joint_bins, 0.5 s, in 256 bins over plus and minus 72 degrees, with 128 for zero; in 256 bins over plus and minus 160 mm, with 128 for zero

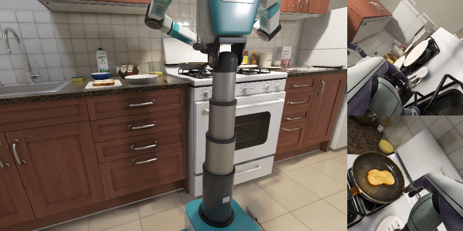R joints 45 46 -20 91 58 -80 -13, 595 -326 1142, 8 -8 -99, 87 49 3, 80, tips 15 0 122, 24 94 122, 6 96 123, -9 31 79, -18 32 70. L joints 78 5 -110 84 16 -15 61, 474 -255 1008, 24 -36 -90, -23 88 -41, 50, tips 15 -15 122, 21 -81 123, 4 -79 123, -12 -87 119, -28 -82 106. Torso joints 552. Camera -666 467 1075, 89 -31 -32, -34 -94 -3

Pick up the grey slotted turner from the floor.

101 149 150 149 126 128 164 221 128 128 128 128 128 128 128 128 128 128 128 128 128 128 128 145 150 128 161 133 115 136 138 128 128 128 128 129 128 128 128 128 128 133 128 128 128 128 129
